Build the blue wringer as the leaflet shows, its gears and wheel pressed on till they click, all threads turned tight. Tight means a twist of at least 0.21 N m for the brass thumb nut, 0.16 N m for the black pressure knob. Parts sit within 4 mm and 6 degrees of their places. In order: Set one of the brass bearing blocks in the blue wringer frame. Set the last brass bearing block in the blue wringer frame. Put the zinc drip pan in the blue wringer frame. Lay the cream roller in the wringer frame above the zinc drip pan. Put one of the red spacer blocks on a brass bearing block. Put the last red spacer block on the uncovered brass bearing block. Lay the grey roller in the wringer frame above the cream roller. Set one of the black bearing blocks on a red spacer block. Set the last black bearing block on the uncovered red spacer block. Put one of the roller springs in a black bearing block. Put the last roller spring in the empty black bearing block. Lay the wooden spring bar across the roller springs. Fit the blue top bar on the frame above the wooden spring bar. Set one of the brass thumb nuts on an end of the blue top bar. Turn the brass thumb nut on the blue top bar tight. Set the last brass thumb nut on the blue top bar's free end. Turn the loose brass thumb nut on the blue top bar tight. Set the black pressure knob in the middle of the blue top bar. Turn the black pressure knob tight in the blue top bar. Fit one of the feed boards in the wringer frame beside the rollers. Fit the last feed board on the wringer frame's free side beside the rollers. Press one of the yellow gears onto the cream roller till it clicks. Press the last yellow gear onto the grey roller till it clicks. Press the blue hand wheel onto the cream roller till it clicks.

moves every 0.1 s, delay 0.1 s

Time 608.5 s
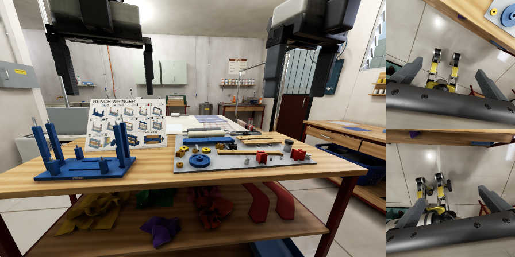C516 R542503307500600500594500535110e588483264 L461502309500600500594500535110e437482250 E480516

hold
R500499500 L500499500
R500495500e500495500 L500495500e500495500
R500489500e500489500 L500489500e500489500
R500484500e501483500 L500484500e499483500
R500480500e500480500 L500480500e500480500
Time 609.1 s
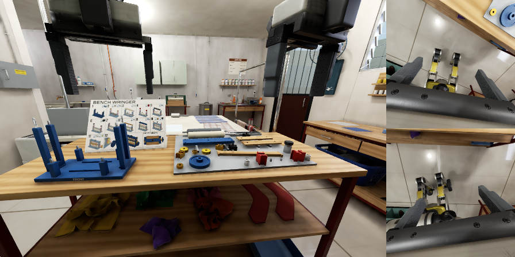C516 R542503307500600500594500535110e588483264 L461502309500600500594500535110e437482250 E480516

R500476500e499478500 L500476500e502479501
R500474500e497477500 L500473500e509477499
R500476500e499478500 L500476500e506477499
R500479500e500479500 L500479500e500479499
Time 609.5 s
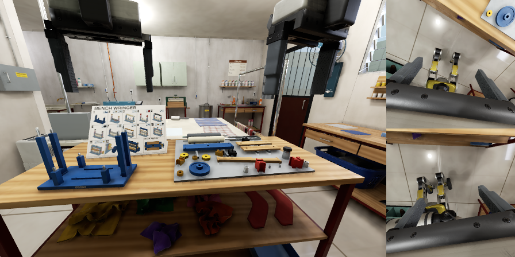C516 R542502307500600500594500535110e588482264 L461501309500600500594500535110e439482250 E480516

R500480500e500479500 L500480500e499479500
R500479500e500479500 L500479500e501479500
R500478500e500479500 L500478500e504478499
R500479500e500479500 L500479500e501479500
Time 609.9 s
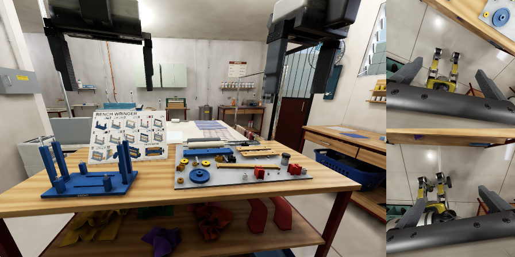C516 R542502307500600500594500535110e588482264 L461501309500600500594500535110e440482250 E480516

R500479500e500479500 L500479500e501479500
R500480500e501479500 L500480500e498480501
R500479500e500479500 L501479500e500479500
R500480500e501480500 L500480500e497480501
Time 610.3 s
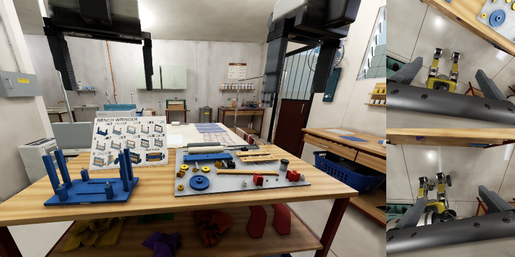C516 R542502307500600500594500535110e587482264 L461500309500600500594500535110e440482250 E480516

R500480500e501479500 L500480500e498480501
R500480500e500479500 L500480500e499479501
R500479500e500479500 L500479500e502478499
R500478500e500479500 L500478500e503478499
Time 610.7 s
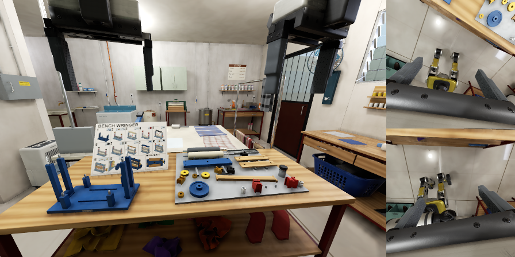C516 R542502307500600500594500535110e588482264 L461501309500600500594500535110e439482250 E480516

R500479500e500479500 L500479500e500479500
R500480500e500479500 L500480500e498480501
R500481500e501480500 L500480501e498480501
R500481500e501480500 L500481500e494481502
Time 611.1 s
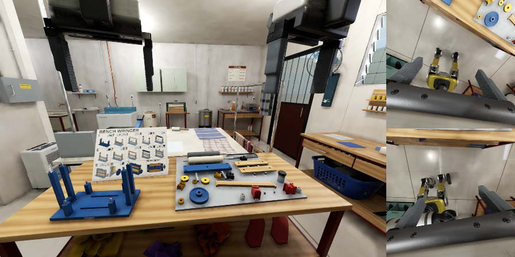C516 R542502307500600500594500535110e588482264 L462501309500600500594500535110e439482250 E480516

R500485500e503481500 L500485500e492480500
R500490500e502487500 L499490500e494485499
R500495500e501494500 Le498493499
hold
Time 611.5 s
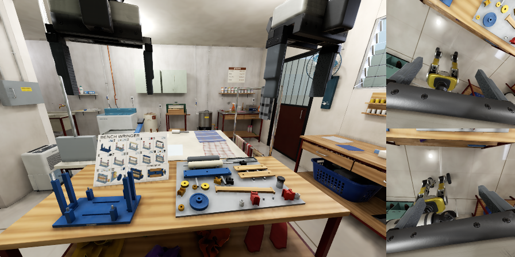C515 R542504307500600500594500535110e589483264 L461502309500600500594500535110e437482250 E480516

hold
hold
hold
E513504
E538513
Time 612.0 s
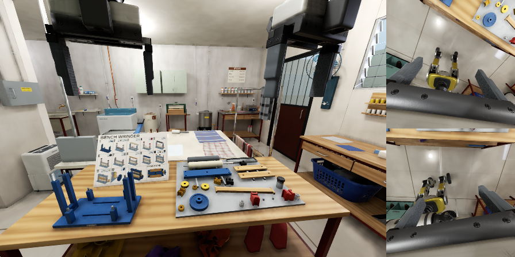C516 R542503307500600500594500535110e588483264 L461502309500600500594500535110e437482250 E480516

E572524
E604535
E628542
E639546
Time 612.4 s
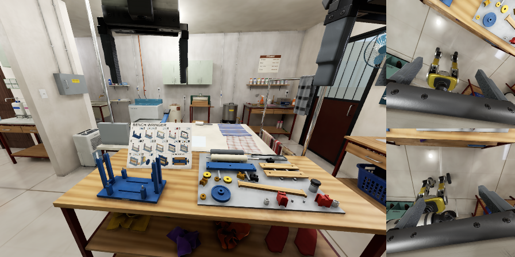C520 R561501294500600500599500512110e595481241 L482500315500600500599500512110e445480264 E493520

E635544
E617538
E586528
hold
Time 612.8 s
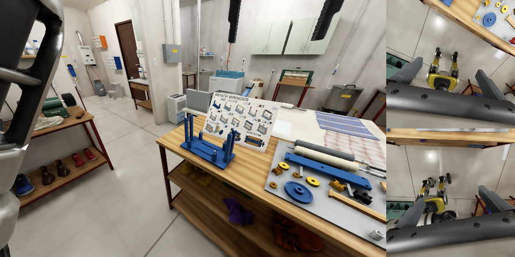C531 R588497249500600500590500456110e588476186 L533496309500600500590500456110e474475286 E526531

hold
hold
hold
hold
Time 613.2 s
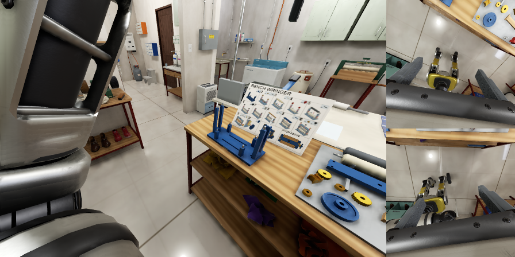C534 R590495234500600500581500442110e580475171 L547494302500600500581500442110e485474290 E536534

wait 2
E498500
E482500
E455500
E421500
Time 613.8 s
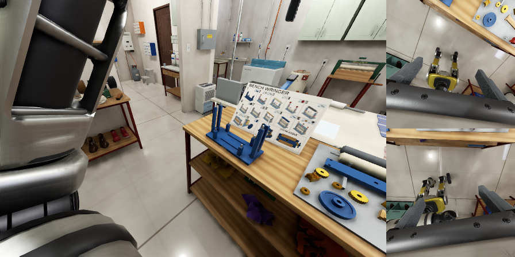C534 R590495237500600500583500444110e582475174 L544494303500600500583500444110e482474289 E534534

E390500
E366500
E351500
E345500
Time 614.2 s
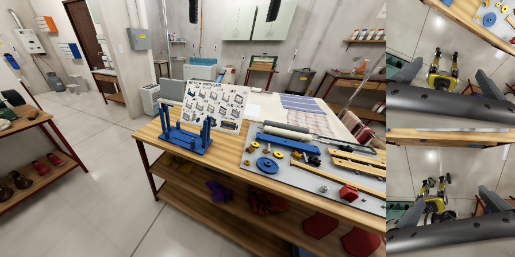C534 R576495277500600500599500487110e596475217 L505494316500600500599500487110e456474276 E507534

E350500
E366500
E391500
E424500
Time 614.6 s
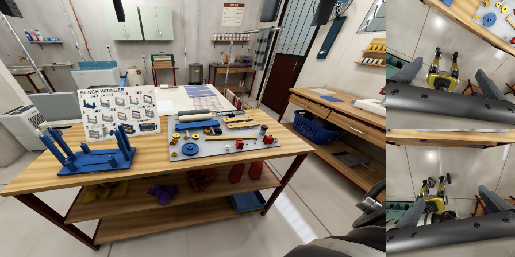C534 R531495314500600500588500547110e582475277 L450494304500600500588500548110e434474243 E472534

hold
hold
hold
hold
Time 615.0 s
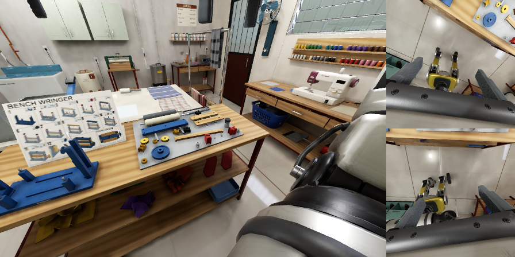C534 R513495319500600500577500564110e570475293 L436494293500600500577500564110e432474230 E460534

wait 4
R500500500500500501500
R500501500499501502500
R499501499498502504500e505502498
R499502498497503506500
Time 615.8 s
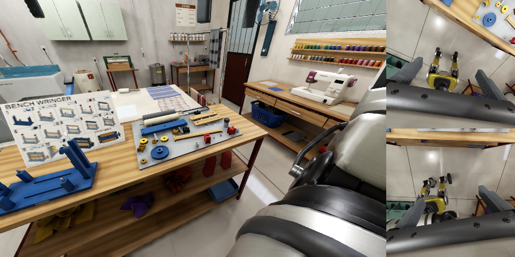C534 R512495319499600499577501564110e571475293 L436494293500600500577500564110e432474230 E460534

R498501497496505509500e510504496
R498501497494506511500e513505495
R497501497493506513500e514507495
R496500496492507515500e516509496
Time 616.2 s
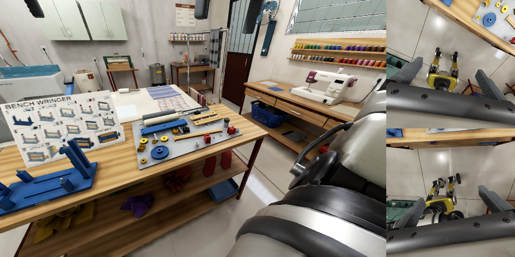C534 R512496318486599494580515558110e575477292 L436494293500600500577500564110e432474230 E460534

R495498496490508517500e518511496
R494496496488509519500e519512496
R493493496486510520500e520515496
R492490496484511522500e521517496
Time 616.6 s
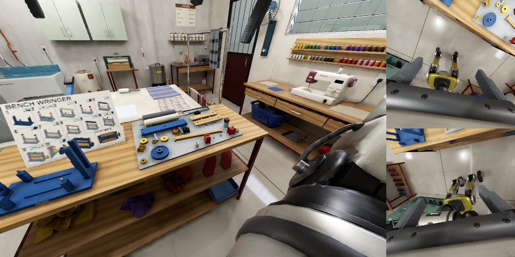C534 R510496316462591483579542545110e582481290 L436494293500600500577500564110e432474230 E460534

R492486497482512524500e522520496
R493482499479512525500e522522497
R495477501476512526500e521524498
R497473505473512527500e520527500
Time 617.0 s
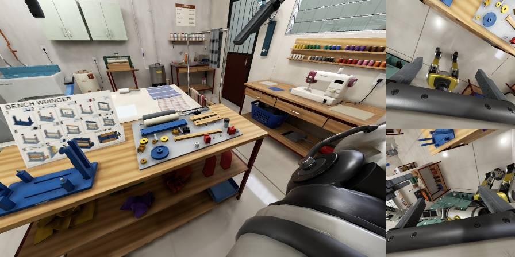C534 R506490315430565471564575516110e591489288 L436494293500600500577500564110e432474230 E460534

R499470509470511528500e519529501
R502468513466510528500e517530503
R506468519463508527500e515532505
R509469525460506526500e512533508
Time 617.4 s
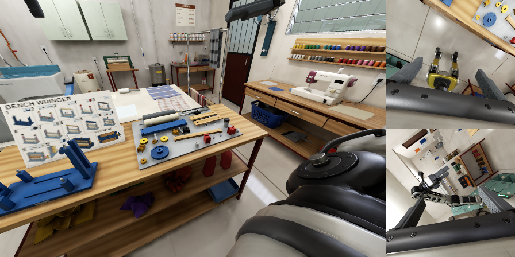C534 R506477318407517467528591469110e599501289 L436494293500600500577500564110e432474230 E460534

R510473531456504525500
R510479537453501524500
R508487542451498521500e503533515
R502497546449494518500e499532519
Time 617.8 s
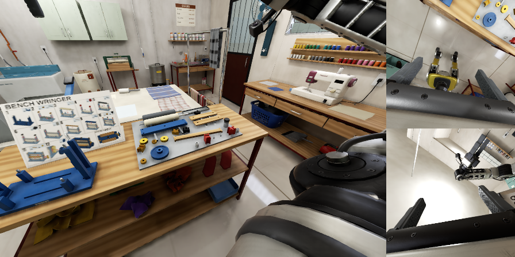C534 R510466331409463479495558418110e603515293 L436494293500600500577500564110e432474230 E460534

R494508547448491516500e495527520
R484520546447488512500e493524520
R472530540446485507500e490521522
R460539531445482503500e488519524
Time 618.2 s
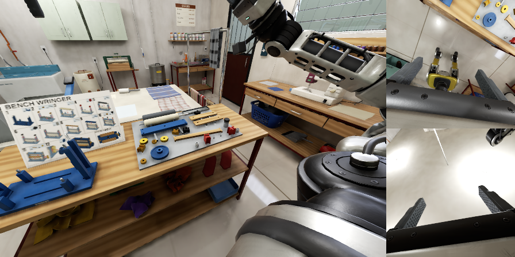C534 R508468350422439509502484401110e602527301 L436494293500600500577500564110e432474230 E460534

R451548520445481499500e485513524
R446556511446481494500e484508521
R449561505446482489500e484504519
R457563501447486485500
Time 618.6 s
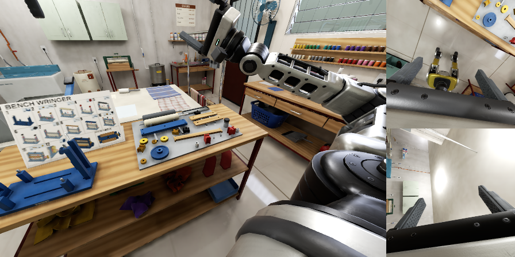C534 R488488360415456531523418447110e596533311 L436494293500600500577500564110e432474230 E460534

R467562497451490483500
R475561493456494480500e487499513
R482560490462496477500e488490511 Le498497498
R490558489468499475500e488487510
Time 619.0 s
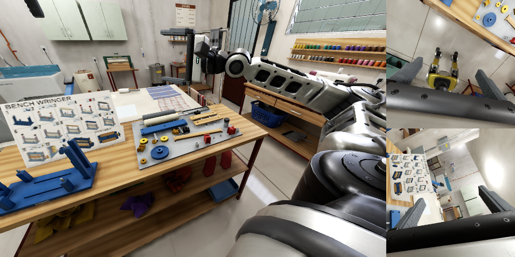C534 R473514359405502532504402519110e589534317 L436495293500600500577500564110e432474230 E460534

R497562488469501470500e485485511
R505561489471504467500e484483511
R513549491478506469500e486483509
R520539493483507471500e488484507
